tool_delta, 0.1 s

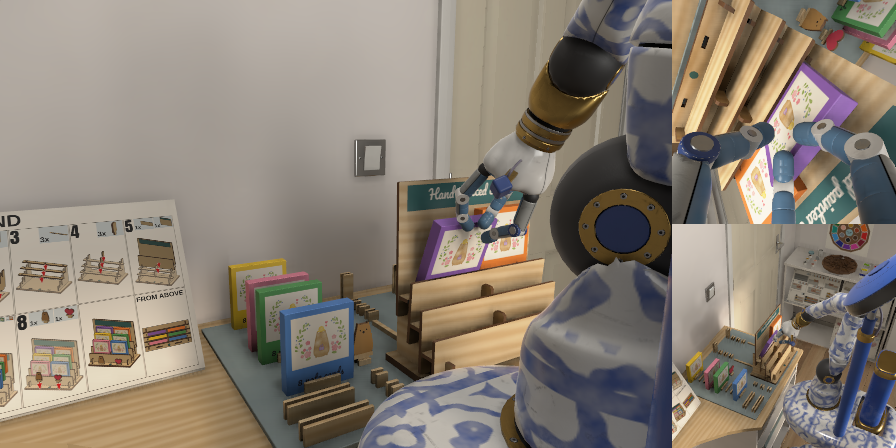R 209 134 665, -27 83 49, -40 -56 73, 18, tips 0 -18 146, 15 8 146, -15 8 146. Base. Camera 382, 0 19 98, 100 1 0

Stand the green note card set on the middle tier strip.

R499504508500500500504t500499500i502501501m498501501
